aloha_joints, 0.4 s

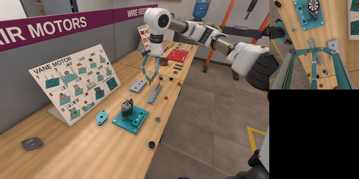R joints 95 86 -75 110 -85 105 -84, 397 -415 1007, 0 0 -100, 32 -95 0, 0, tips 0 -5 199, 7 3 199, -6 3 200. Torso joints 311. Base. Camera 463 168 1377, 3 -79 -61, -100 -6 4
[1.655, 1.497, -1.313, 1.919, -1.479, 1.832, -1.464, 0.00, 0.000, -0.005, 0.199, 0.007, 0.003, 0.199, -0.006, 0.003, 0.200, 0.311, 0.000, 0.000, 0.000]

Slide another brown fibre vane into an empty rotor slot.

[1.760, 1.215, -1.381, 1.822, -1.455, 1.861, -2.286, 0.00, 0.000, -0.001, 0.198, 0.000, 0.000, 0.197, 0.001, -0.001, 0.197, 0.310, 0.000, 0.000, 0.000]
